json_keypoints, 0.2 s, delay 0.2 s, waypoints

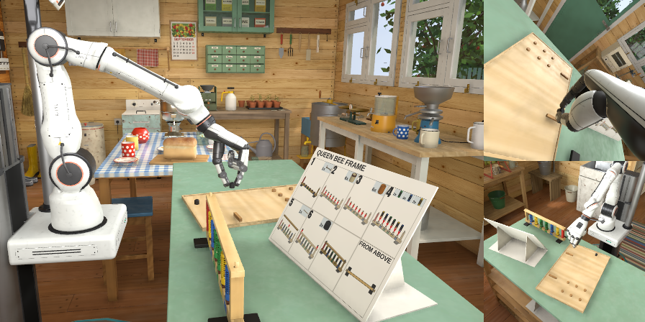R 550 8 125, 1 -16 -99, 100 6 1, 3, tips 22 48 176, 23 82 178, 9 63 91, -14 60 82, -30 59 74. Base. Camera 386 -1229 486, 15 96 -23, 99 -15 1
{"arm": {"points": [548.3, 26.8, 243.5, 538.5, 7.2, 125.0, 561.6, 8.5, 125.1], "thumb": [21.8, 48.3, 176.2], "index": [22.5, 82.0, 178.3], "middle": [9.1, 63.4, 91.3], "ring": [-13.8, 59.5, 81.6], "little": [-30.4, 58.7, 73.9]}, "base": [0.0, 0.0, 0.000]}

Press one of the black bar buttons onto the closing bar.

{"arm": {"points": [532.2, -80.1, 263.2, 523.1, -101.4, 145.1, 543.1, -100.3, 145.0], "thumb": [22.6, 54.3, 174.5], "index": [23.5, 75.8, 176.3], "middle": [9.1, 63.9, 90.0], "ring": [-14.4, 60.0, 80.6], "little": [-29.9, 58.8, 73.2]}, "base": [0.7, 1.0, 0.001]}
